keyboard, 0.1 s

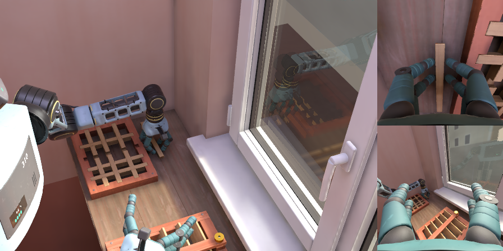R -47 856 657, 31 7 95, 94 13 -32, 112, tips 19 -66 131, 19 66 131, -19 66 131, -19 -66 131. L -96 1274 1284, 0 100 0, -91 0 -41, 19, tips 19 18 131, 19 -18 131, -19 -18 131, -19 18 131. Base. Camera 2076, 1 67 74, 100 -1 0

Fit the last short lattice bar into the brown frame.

-
